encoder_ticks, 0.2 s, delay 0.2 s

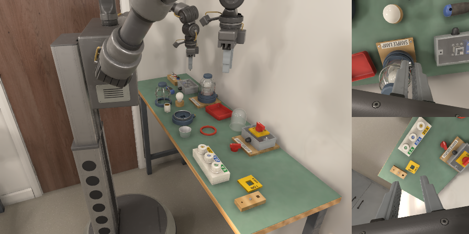R joints 154 37 -127 115 -77 46 5, 421 -310 1299, 0 0 -100, 48 88 0, 32. L joints 120 53 -122 123 -74 10 148, 434 366 1065, 0 0 -100, 14 99 0, 8. Torso joints 814. Base. Camera 151 -1085 1585, 11 86 -50, 99 -14 -2
3801,2475,598,3359,1167,2568,2100,32,3408,2655,660,3447,1204,2165,3733,8,814,0,0,2048

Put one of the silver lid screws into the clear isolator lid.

3800,2475,597,3359,1167,2566,2100,32,3429,2816,601,3336,1158,2132,3724,0,814,0,0,2048
